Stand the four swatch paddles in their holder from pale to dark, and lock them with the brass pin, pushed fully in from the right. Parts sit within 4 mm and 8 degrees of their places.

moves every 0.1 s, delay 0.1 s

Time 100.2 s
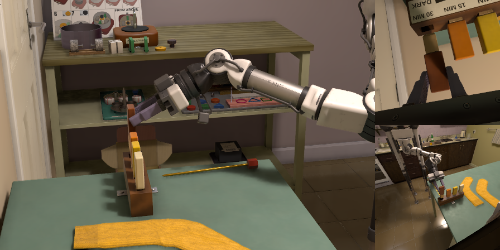C521 R467617559413548484517498401034e600608536

hold
R500504500
R500507501
R499509501
R500508500
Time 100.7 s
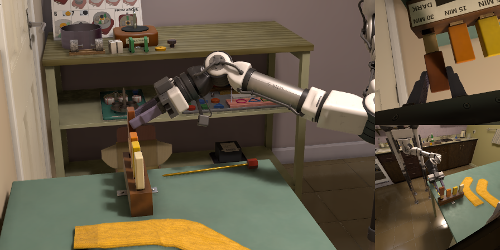C521 R467619559413548484517498401034e600609536

R500509500e502502500
R500509500
R500512500
R500514500
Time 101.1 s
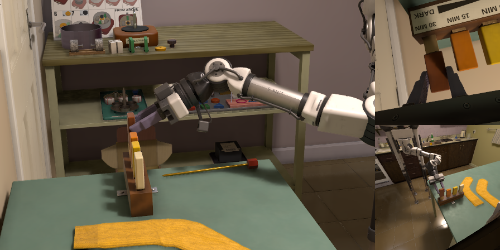C521 R467623560413548484517499401034e601611536

R500514500
R500512500
R500509500
R500506499
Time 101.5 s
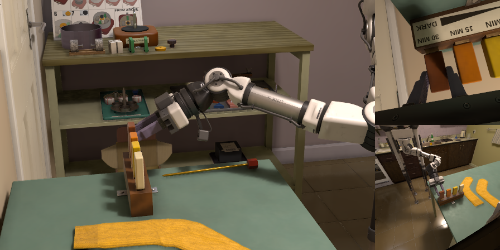C521 R467628560413548484517499401034e602614538

hold
hold
R500502499500500499510
hold
hold
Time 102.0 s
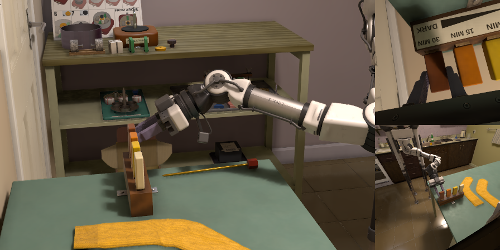C521 R467629560413547485516499401034e602615538

hold
hold
hold
hold
hold
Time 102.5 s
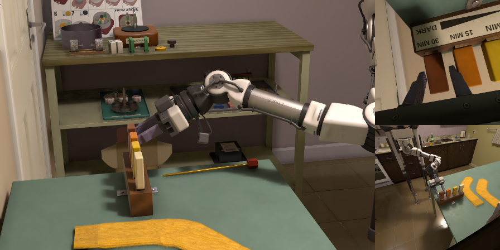C521 R467629559414548485517499401044e602615538

hold
R500500501
hold
R500500501
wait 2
R507497501496502499500
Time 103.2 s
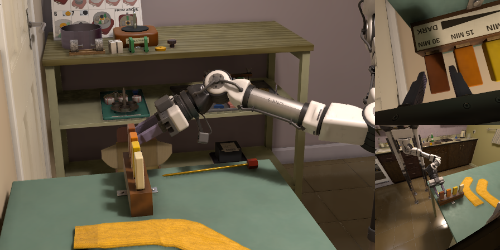C521 R467629560414548485517499401044e602615538

R515493503492505497500
R526488505486509494500e519472485
R536486506480513491500e524459482
R540489506474516489500e526450482
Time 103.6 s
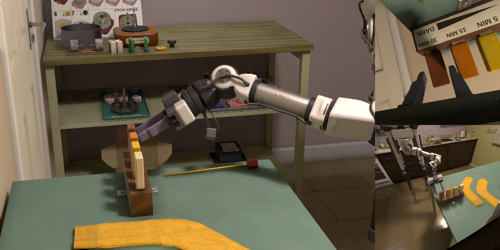C521 R473626561414550485509487401044e606609535

R538494507471519487504e524446485
R533500506470522486500
R530503505470523486500
R529504505471524486500
